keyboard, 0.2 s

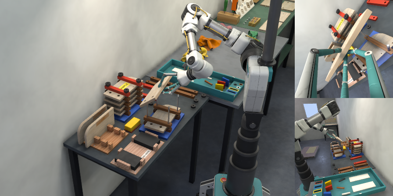R 73 1170 1773, -72 62 31, 56 79 -25, 8, tips 0 -13 195, 4 8 195, -3 9 195. Base. Camera 1437, 0 57 82, 100 0 0

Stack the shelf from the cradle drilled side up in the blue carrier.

> s1 z40 B -24 -4 -3.0
